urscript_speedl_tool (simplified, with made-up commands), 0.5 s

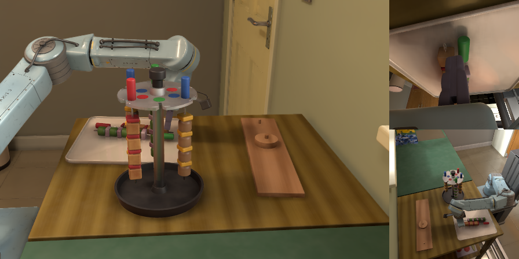R -63 464 1031, -16 99 1, 0 1 -100, 0. Base. Camera 510, 1 42 91, 100 -2 0

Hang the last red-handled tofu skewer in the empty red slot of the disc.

speedl(in_tool([-0.047, 0.041, -0.123, 0.13, 0.29, -0.19]), a=5)
rq_move(255)
set_base([0.000, 0.000, 0.000])
